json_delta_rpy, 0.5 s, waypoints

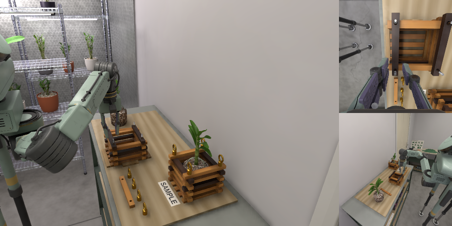R 530 -37 981, 0 0 -100, 100 0 0, 30. Base. Camera 396 -921 1454, 37 84 -41, 92 -39 2

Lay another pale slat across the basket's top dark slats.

{"arm": {"position": {"x": 1.9, "y": -149.9, "z": -3.0}, "rotation": {"roll": 0.0, "pitch": 0.1, "yaw": 0.0}}, "base": {"forward": -0.1, "left": 0.0, "turn_left": 0.0}}
